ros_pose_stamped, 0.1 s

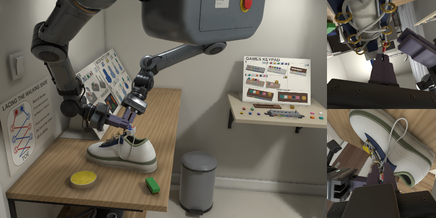R 380 -26 138, -27 69 -67, -46 -70 -54, 13. L 336 9 165, -68 -67 -30, 52 -73 44, 2. Base. Camera -542 642 648, 68 -64 -36, -68 -73 3
right_pose: {position: {x: 0.3801, y: -0.0257, z: 0.1380}, orientation: {x: -0.896, y: 0.175, z: 0.219, w: 0.344}}
right_gripper: {position: 0.0129}
left_pose: {position: {x: 0.3365, y: 0.0090, z: 0.1646}, orientation: {x: 0.798, y: 0.120, z: -0.477, w: 0.348}}
left_gripper: {position: 0.0022}
base: {forward: 0.0000, left: 0.0000, turn_left: 0.000}

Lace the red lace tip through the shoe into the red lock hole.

right_pose: {position: {x: 0.3801, y: -0.0251, z: 0.1381}, orientation: {x: -0.896, y: 0.174, z: 0.219, w: 0.345}}
left_pose: {position: {x: 0.3372, y: 0.0091, z: 0.1701}, orientation: {x: 0.772, y: 0.140, z: -0.517, w: 0.342}}
left_gripper: {position: 0.0013}
base: {forward: -0.0001, left: -0.0002, turn_left: 0.000}
